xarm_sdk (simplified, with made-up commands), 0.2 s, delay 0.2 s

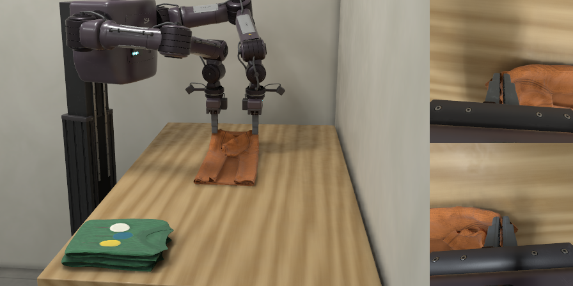R 349 127 873, -2 6 -100, -36 93 6, 4. L 487 172 873, -2 6 -100, 33 -94 -6, 5. Base. Camera 1253 -1672 1393, -43 86 -27, 90 45 -1
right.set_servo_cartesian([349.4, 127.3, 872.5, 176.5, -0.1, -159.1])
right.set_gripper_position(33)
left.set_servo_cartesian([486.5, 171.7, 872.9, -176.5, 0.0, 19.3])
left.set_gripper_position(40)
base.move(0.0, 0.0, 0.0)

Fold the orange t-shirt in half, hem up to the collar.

right.set_servo_cartesian([353.0, 114.2, 893.8, 173.0, 0.0, -159.1])
right.set_gripper_position(0)
left.set_servo_cartesian([491.0, 157.8, 894.2, -172.8, 0.1, 19.4])
left.set_gripper_position(53)
base.move(0.0, -0.2, 0.0)
